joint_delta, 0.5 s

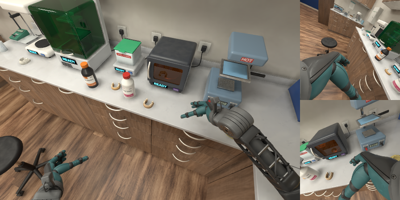R joints -4 43 3 133 29 -79 107, 505 -303 216, 51 58 -64, 51 -80 -32, 96, tips 15 -12 123, 24 105 124, 6 106 125, -10 40 66. L joints -11 24 -10 137 -2 -72 107, 484 212 167, 60 -56 -58, -53 -82 24, 96, tips 15 12 123, 21 -106 124, 4 -106 125, -13 -107 122. Torso joints 489. Camera 232 -24 733, 59 -20 -78, -32 -95 0

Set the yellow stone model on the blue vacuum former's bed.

R303330704390659828150500t500500500i500500500m500500500r500500500 L500500500500499500500500
